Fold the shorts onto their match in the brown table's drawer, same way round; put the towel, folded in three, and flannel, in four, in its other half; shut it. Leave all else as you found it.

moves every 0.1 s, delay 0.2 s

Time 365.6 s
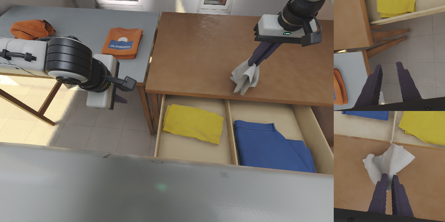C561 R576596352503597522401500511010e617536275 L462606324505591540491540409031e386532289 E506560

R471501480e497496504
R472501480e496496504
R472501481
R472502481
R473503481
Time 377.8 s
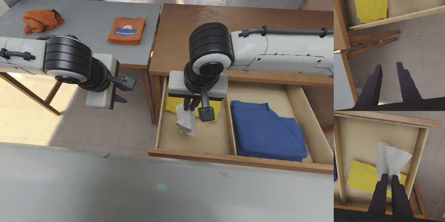C561 R517605312503598521401501511010e590542293 L462605324505591540491540409031e386531289 E506560

R487517501
R489518501
R490519502501500501500
R493520501501500502500
R495520500
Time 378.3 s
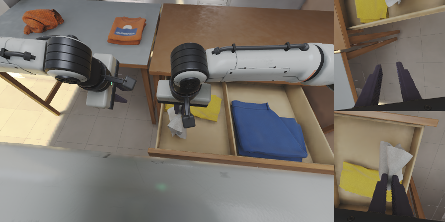C561 R511614313503598522401501511010e583547295 L462605324505591540491540409031e386531289 E506560

R496521500500500503500
R496522500500499504500
R497522500501500504500
R498521500501500503500
R500520500501500504500
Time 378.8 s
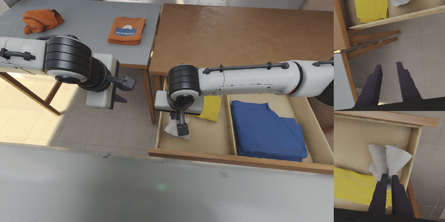C561 R508626313498597523401496510010e584554293 L462605324505591540491540409031e386531289 E506560

R503519500500500505500
R508518499500500506500
R512517499501500506500
R514516498501500506500
R516515498501500505500
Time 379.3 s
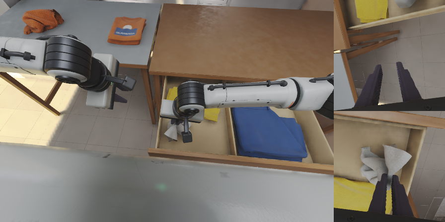C561 R510637312490597523401487511010e592560288 L462605324505591540491540409031e386531288 E506560

R517515498501500505500
R516515498500500506500
R515515498500500505500
R515515499501500504500
R514515498501500504500
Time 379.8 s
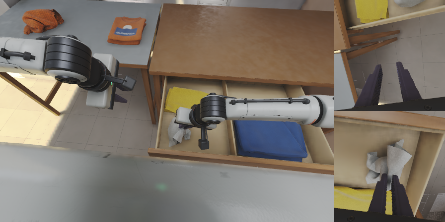C561 R518645312480595525403476511010e604563279 L462605324505591540491540409031e385531289 E506560

R515514498500500505500
R515514498500500505500
R515514498501500505500
R516514499501500504500
R516513498500500504500
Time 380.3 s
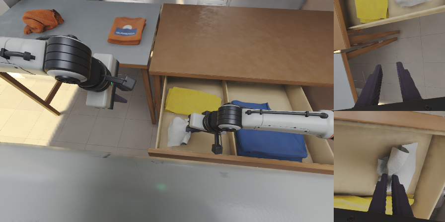C561 R526653311472592525406468510003e613564270 L462605324505591540491540409031e385531288 E506560

R516513498500500504500
R517513498501500503500
R517512499501500503500
R517511498500500503500
R515510498500500503500
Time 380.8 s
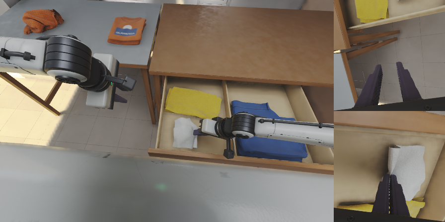C561 R535660310465590527408462510003e619564263 L462605324505591540491540409031e385531289 E506560

R512508499
R508506499500500501500
R505504499500500501500
hold
R501500500
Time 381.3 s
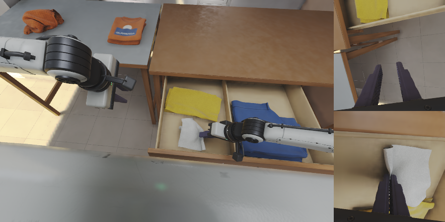C561 R542665309462588527410458510003e621563259 L462605324505591540491540409031e386531289 E506560

hold
hold
hold
L502501500498498499500
L505501500496496498500
L508502501494494497500
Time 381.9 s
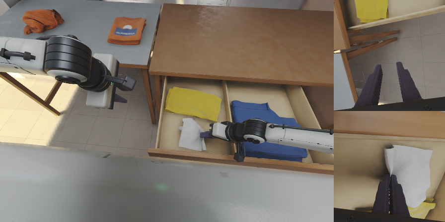C561 R542665309461588527410458510003e622563259 L463605324505592539492540409031e386531289 E506560

L510503501492492496503
L512505501490490495500
L513505501490489494500
L513506500490489494500
L513506500490489494500
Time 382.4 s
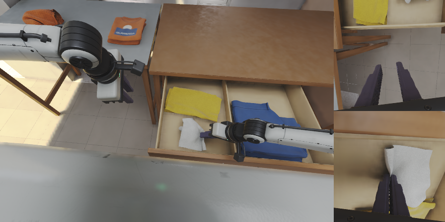C561 R542665309461588527410458510003e621563259 L468607325507596526510525404034e390532293 E506560

L512507500490489494500
L513507501490490494503
L513508500490490495500
L513508500490489495500
L513508500490489494500
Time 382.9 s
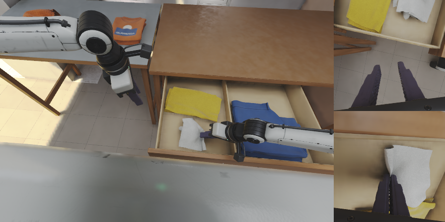C561 R542665309461588527410458510003e622563259 L475611325514599509531504405037e395536296 E506560

L513508500490490494500
L513509499490490494500
L513509500490489494503
L513509500490489495500
L513509500491489495504e506506503
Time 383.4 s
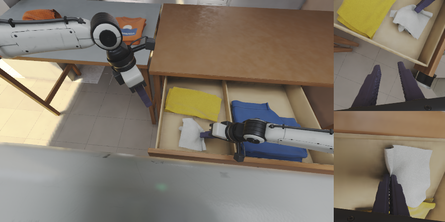C561 R542665309461588527410458510003e621563259 L482616325524597493549482415037e398541298 E506560

L512510500493487496500
L512510501494486496500
L512511501494486496500
L511512501494486497500
L511514501494486497500
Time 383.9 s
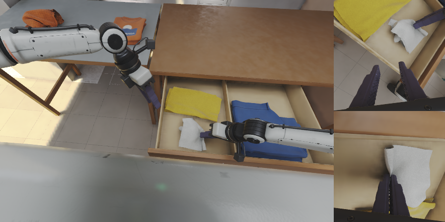C561 R542665309461588527410458510003e622563259 L489621325535593487565466432041e401545299 E506560

L511514501494486497503
L511515501494485497500
L512516501495485496500
L512518501495486496500
L512519501494486497500
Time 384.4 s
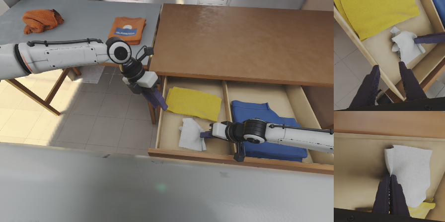C561 R542665309461588527410458510003e622563259 L495629325544589487578455457043e402552299 E506560

L514519501494486497500
L514521500495486496500
L516523499496488495500e507515498
L517525499497490495500e509516498
L517524500498493495500e509517497
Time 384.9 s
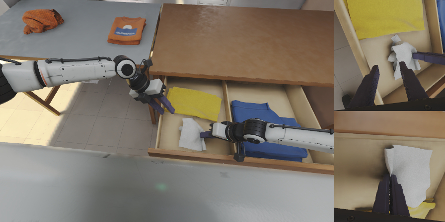C561 R542665309461588527410458510003e622563259 L503641326553584490583446483044e405560298 E506560

L515522500499495495500e508517496
L510516500500496496500
L507510499
L503505500
hold
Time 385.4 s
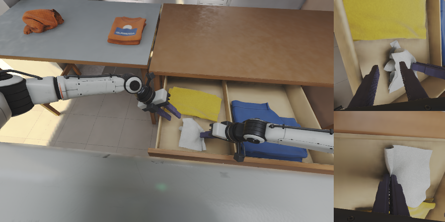C561 R542665309461588527410458510003e622563259 L510651325560580493580440491044e409568296 E506560

hold
hold
L507507498500499499500
L514514496
L518515495
L519511496
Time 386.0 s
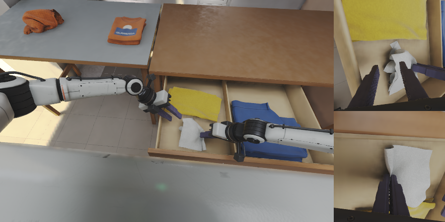C561 R542665309461588527410458510003e622563259 L512653325560580494579439492044e412570296 E506560

L519507496
L517504496500500500490
L515501497
L511500499500500500478
L507500500
